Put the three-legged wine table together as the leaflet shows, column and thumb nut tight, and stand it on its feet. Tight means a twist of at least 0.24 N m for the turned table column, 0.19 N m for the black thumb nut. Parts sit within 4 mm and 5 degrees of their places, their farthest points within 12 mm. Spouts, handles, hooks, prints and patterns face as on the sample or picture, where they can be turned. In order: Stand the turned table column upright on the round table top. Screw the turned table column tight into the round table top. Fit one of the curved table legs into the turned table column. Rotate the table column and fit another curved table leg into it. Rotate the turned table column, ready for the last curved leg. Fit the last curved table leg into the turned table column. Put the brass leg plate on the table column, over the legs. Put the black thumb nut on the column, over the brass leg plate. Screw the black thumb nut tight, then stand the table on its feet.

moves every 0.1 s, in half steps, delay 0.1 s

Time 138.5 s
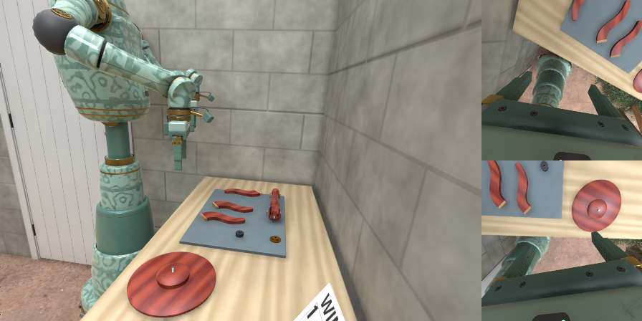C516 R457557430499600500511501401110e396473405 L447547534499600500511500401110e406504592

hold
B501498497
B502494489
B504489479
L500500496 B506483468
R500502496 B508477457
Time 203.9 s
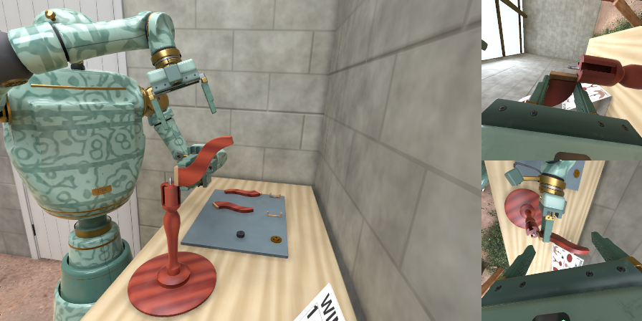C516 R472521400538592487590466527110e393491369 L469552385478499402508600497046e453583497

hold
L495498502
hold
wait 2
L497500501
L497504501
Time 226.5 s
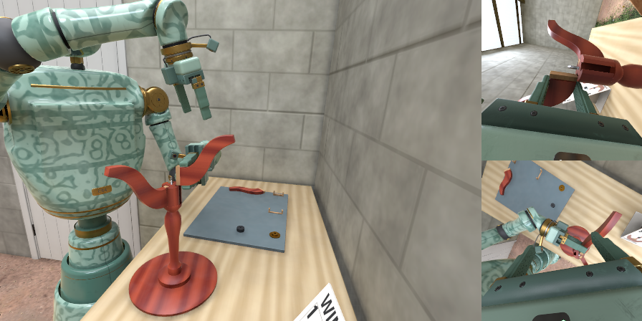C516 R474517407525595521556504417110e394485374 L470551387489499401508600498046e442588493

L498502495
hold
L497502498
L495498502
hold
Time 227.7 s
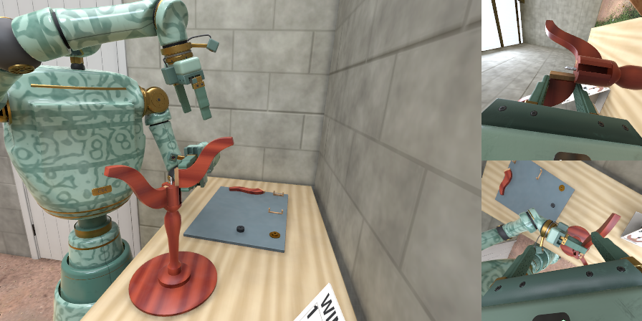C516 R474517407525595521556504417110e394485374 L469553387489499401508600498046e440589493

L499510502
L499510502
L499510502
L497510501
L497510501
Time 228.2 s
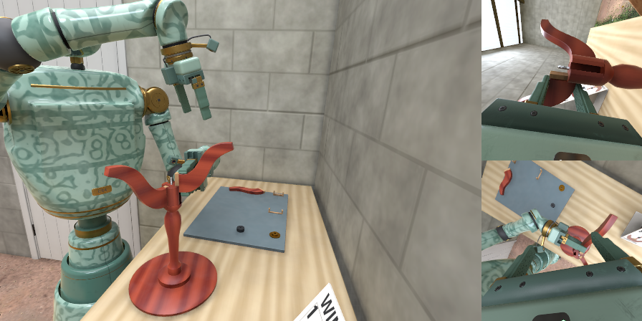C516 R474517407525595521556504417110e394485374 L469556387489499401508600498046e440589494

L497510501
L499510502
L499510502
L499510502
L499510502
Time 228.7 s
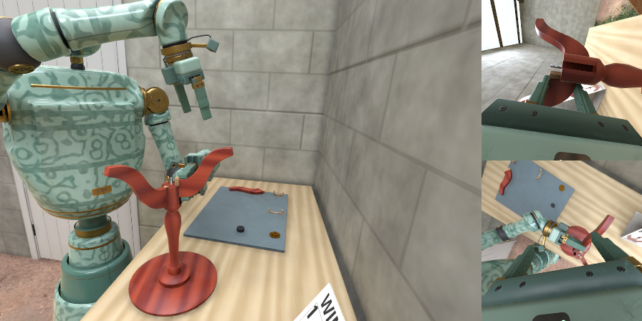C516 R474517407525595521556504417110e394485374 L469559387489499401508600498046e438590495

L499510502502500501500
L499510502
L497510501e489504499
L497510501
L499510502
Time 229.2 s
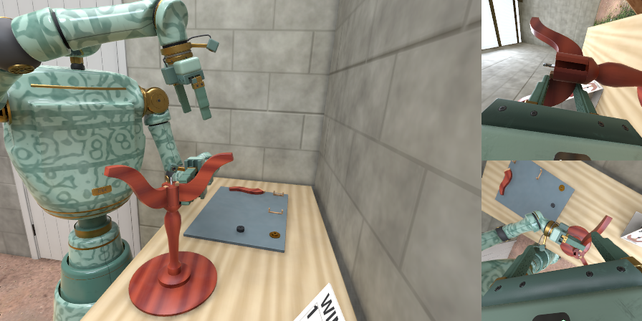C516 R474518407525595521556504417110e394485374 L469562387489500401508600499046e436590495

L499510502
L499510502
L499510502
hold
hold
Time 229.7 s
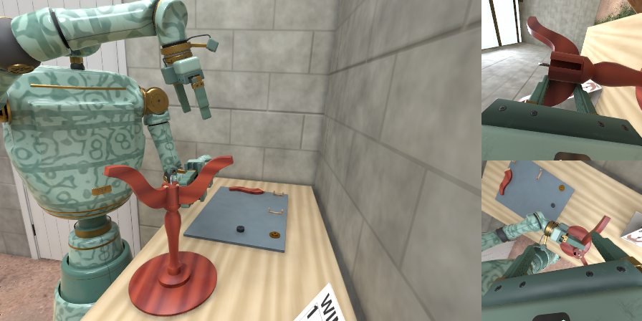C516 R474517407525595521556504417110e394485374 L469563387489499401507600498046e436590495

L500500500500500500500
hold
hold
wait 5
L500498500500500500518
hold
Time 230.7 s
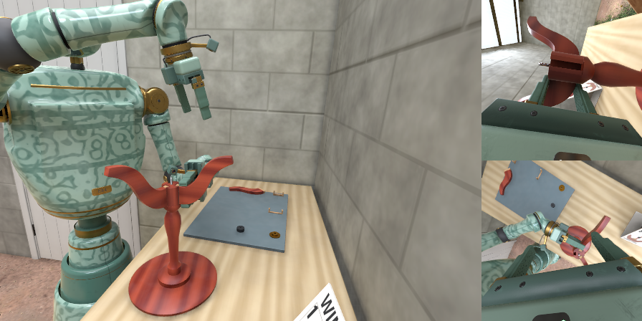C516 R474517407525595521556504417110e394485374 L469563387489499401507600499046e436591495

hold
hold
L497498501
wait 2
R493508492501500503460 L501506519
R485522482500502504460 L504512541
R475544467499504511464 L514514574503498502500
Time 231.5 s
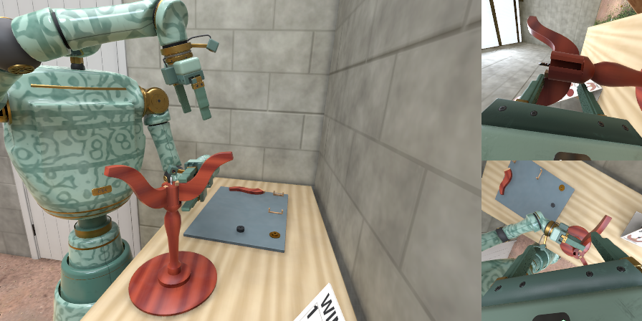C516 R473519406523595521555505417080e393486372 L469564389489499401507600499064e435591499

R467562456495508518500 L522514600507496508500
R465580448486512524500 L533522613516490520500e496488601
R464592445480516528500 L541536615525482533500e494480604
R471594454477516524500 L547550609536472546500e494472600
R479586463479512521500 L551564605543464554500e497468592
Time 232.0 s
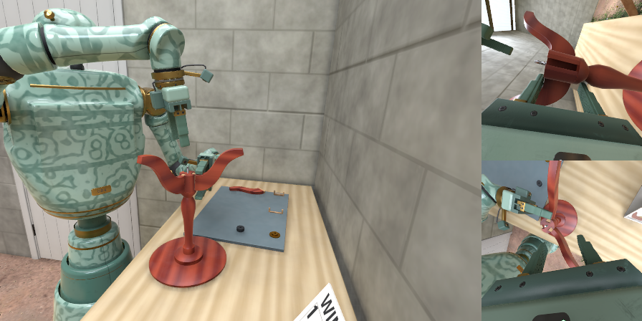C516 R465535395510599511547505412059e392491367 L475565412496507400494600507067e435588519

R492566477486508513500 L554582597545460567500e497470579
R514498503503500499500 L510506499499500502500e500500500
L496510466496514491500e507506479
R516482500503498499500
L502508505509498517504
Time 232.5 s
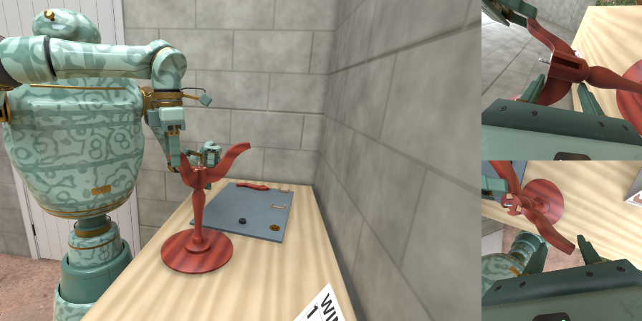C516 R463544392503600504542502409059e392494367 L480564423509510401488599509065e431586527

R494494506 L496508507
hold
L504504497504500509500
hold
hold
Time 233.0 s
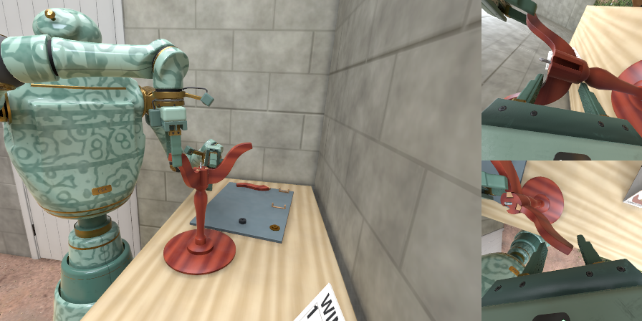C516 R463544391503600504543502410059e393493367 L481565423509514401484598512069e433585528

hold
hold
L502502501504500497515
L502500501506500490500
L503498499505500491500
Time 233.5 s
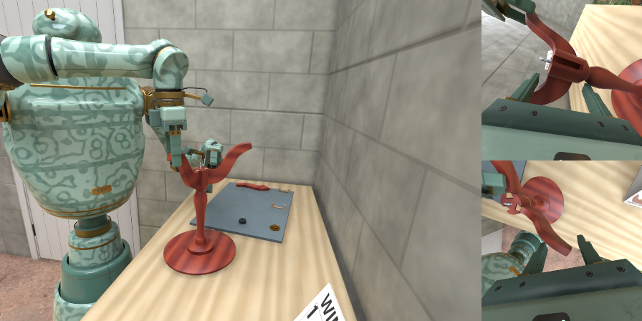C516 R463544391503600504543502410059e393493367 L481565424509515402486598514084e433585528

L500498500502500497500
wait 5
L498500499
hold
hold
hold
R499496502 L499498502497500496500
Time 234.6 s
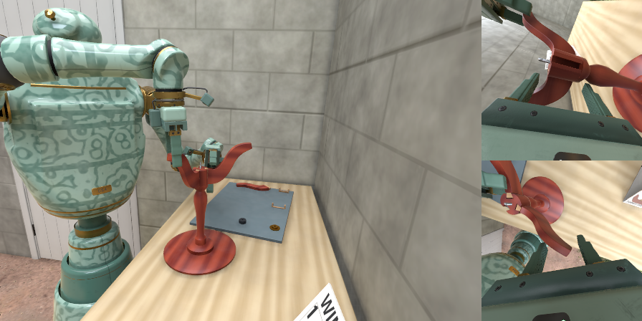C516 R463544391503600504543502410059e393493367 L481565423510516402489598515084e434585528

R499492502 L500494504496502491500
R499488502 L500492509496502491500
R500488500 L499494511
R498488499 L496496511
R498488499 L496498511
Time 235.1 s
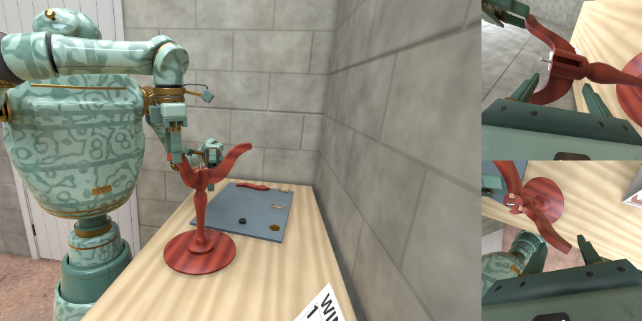C516 R463541391503600504543502410059e393492368 L481563425510513401494599513084e433584530

R500486500 L496498511
R499488502 L496498511
R499488502 L498498512
R498488499 L499500511
R498486499 L497500510
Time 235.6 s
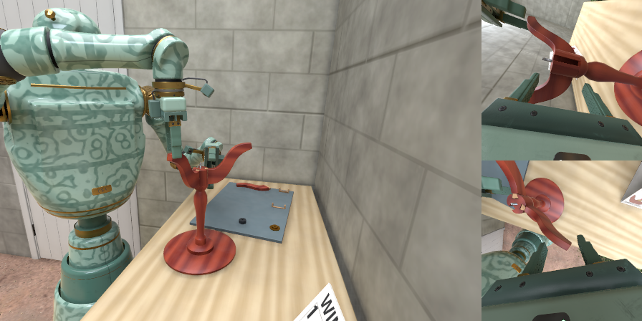C516 R463539391503600504543502410059e392491368 L480563428510513401494599513084e432584533

R500488500 L496498511
R500490500 L497498510
hold
hold
hold
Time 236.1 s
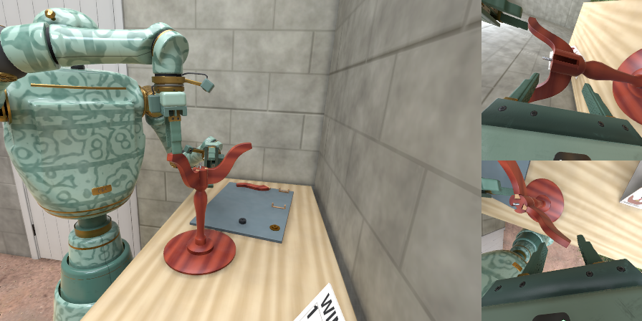C516 R463536391503600504543502410059e392489369 L480563430510513401494599513084e430583535

hold
hold
R497500501
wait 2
R498498499
hold
L500498504500500500526
R501494503 L501498519
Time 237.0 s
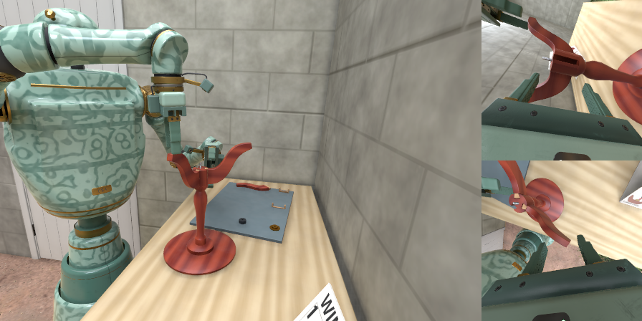C516 R463536391503600504543502410059e392489369 L480563430510513401494599513084e431583535

R502488505501500498500 L503500540e481492526
R507482513500498496500 L512504573500498500500e469482542
R510482519500496491500 L524510601499496502500e460472555
R517488528501494482500 L540518617502488508500e457466556
R521494532503492474500 L553524619506476517500
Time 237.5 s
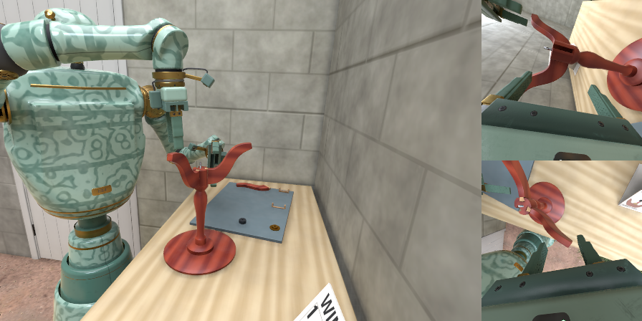C516 R465533394507600504544501410059e392488369 L483564447512513402493599513110e422577546

R524500532503490470500 L560528614508460530500
R524504532503488465500 L562528606509448542500
R522510535502486467500 L560528598503440548500
R519514540502484471500 L556526589498436549500
R517518544503486479500 L551526581491436548500e470484513
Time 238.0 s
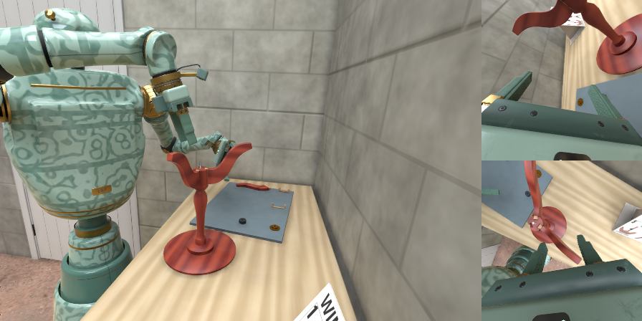C516 R471534402532595508551490415059e389492364 L497571472539526412461591510110e413570555

R515524543502486488500 L547522577485436547500e474500497
R511528543501486498500 L543522575480436548500e478516483
R507532541501488507500 L541522571475436548500e486528472
R504534539500490516500 L539522570470436545500
R502536538500492521500 L536522566467436543500
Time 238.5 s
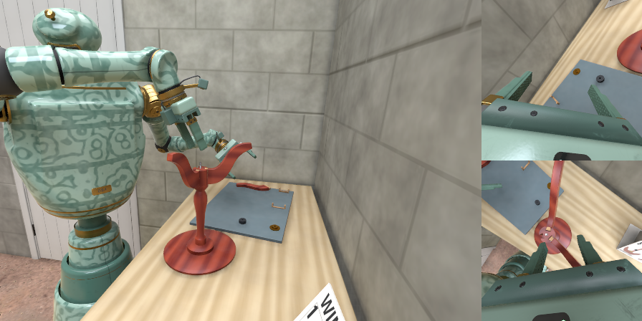C516 R474542414536592515562488422059e395499368 L510578494569542441430561462110e407572553

R499536534499494522500 L533522564465438542500
R500534530500494521500 L529522562463440541500
R500526521500496516500 L526522560461440540500e520528468
R500518512500498509500 L524520559460440539500e528524470
L522520558458442538500
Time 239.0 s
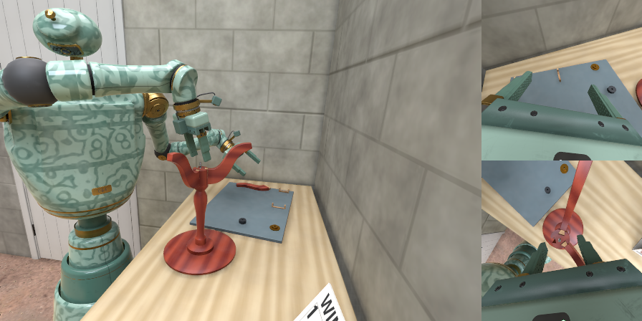C516 R474550421519597516567499426059e401502377 L518583509576554464447520418110e410578546

R498502499 L522522558458442538500
L520522559460442539500
L518522558460442539500
L518524558461442540500
L515526559463442541500
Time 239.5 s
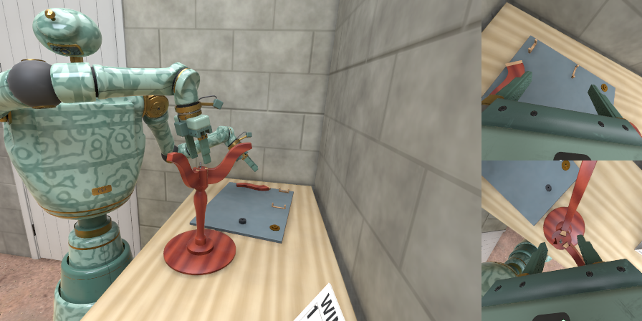C516 R474551422518597516567500426059e401502377 L524589526567572482504471404110e423578544

L514526561467440543500e557480513
L511526561470440545500
L510530563475440548500
L510534568479442550500
L508540576487442552500
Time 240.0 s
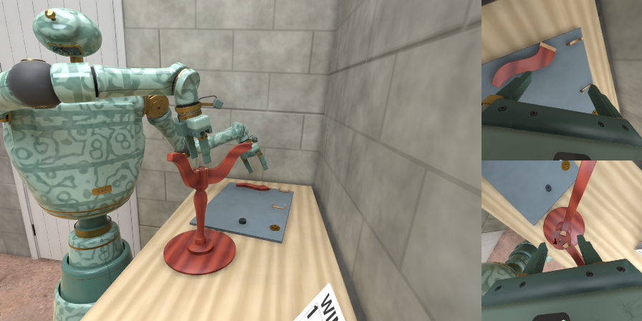C516 R474551422518597516567499426059e401502377 L528597543541591490565463433110e439570549

L506548579496444553500
L506556579503454548500
L508560576508464539500
L506552558509478525500
L504538539507490513500
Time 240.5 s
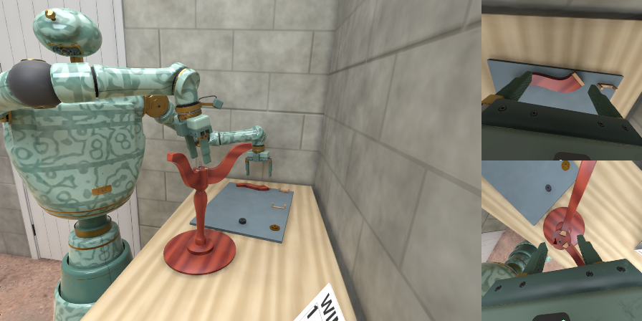C516 R474551422518597516567499426059e401502377 L530611563503600498595497469110e459556549

L504520518
L502506505
L500500500501500498500
hold
L500500500500500500500
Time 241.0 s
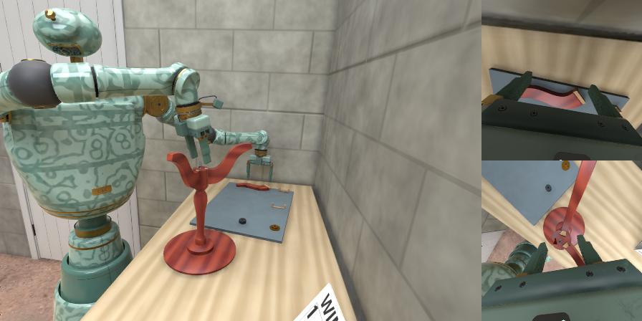C516 R474551422518597516567499426059e401502377 L531615567500600500596500472110e461554548

hold
hold
R499504502 L501510498
R501510503 L502522497
R501518503 L503532495
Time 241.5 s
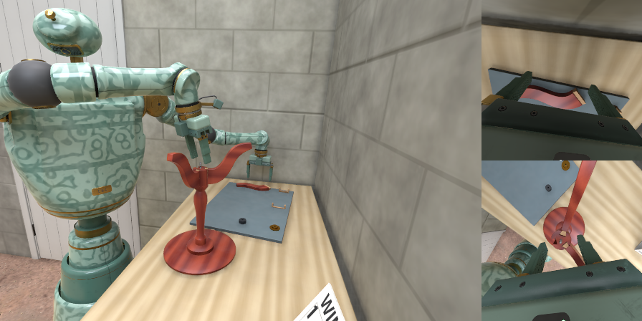C516 R474552422518597516567499426059e401503378 L531616567500600500596500472110e462555547

R501524503502502501500 L505536496
R501528503 L502534497501502498500
R502530501 L501526498
R499528502 L498518499500500500500
R497526501 L500512500
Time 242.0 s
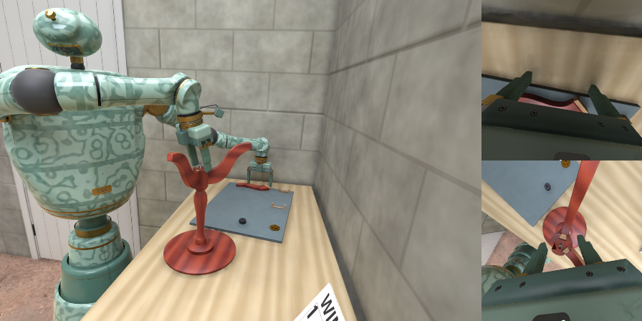C516 R475558422518597516566500425059e402506378 L532624566500600500596500471110e464556544

R498518499
R498512499
hold
hold
hold
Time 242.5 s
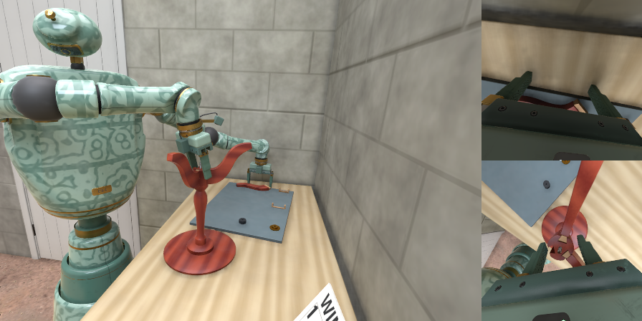C516 R475562423518597516566500425059e402509377 L532626566500600500596500471110e465556543

hold
R500500500498500499477
hold
R500500500500500500500
hold
R497500501500500500491
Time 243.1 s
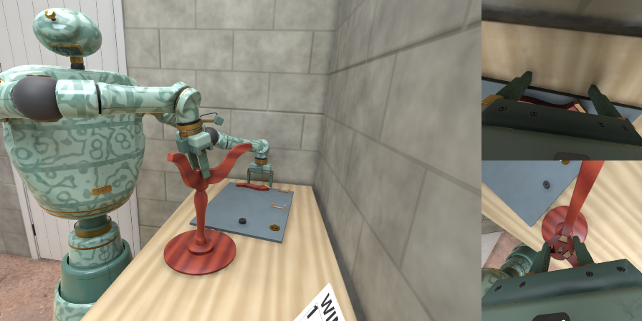C516 R475562423518597516566500425043e402509377 L532626566500600500596500471110e465556543

hold
hold
R498494499
R497490496
R497482494
R496478491500504500500
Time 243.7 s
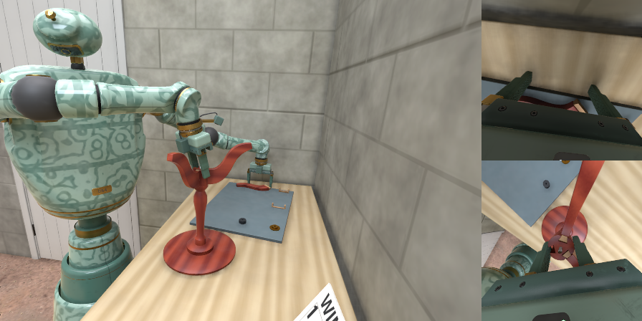C516 R475561422517597516566501425042e402508377 L532626566500600500596500471110e465556543

R493478484499518497500
R487478474499534497500
R483482461500554500500e479462472
R481488453500570500500e479452477
R481492448500576500500e476454477
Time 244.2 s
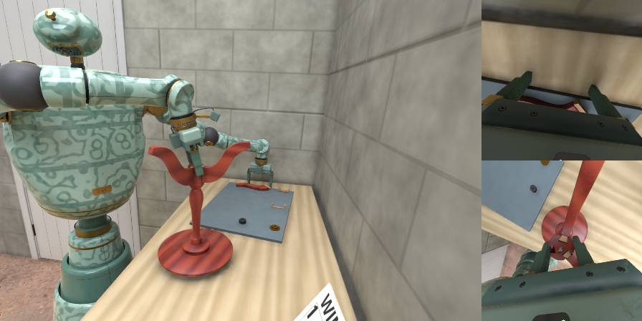C516 R472558415522597510540501408042e399503372 L532626566500600500596500471110e465555543

R479492447500576500500e478454486
R476494450499576502500
R478492449498578499500
R477492451500578500500
R477494451500576500500
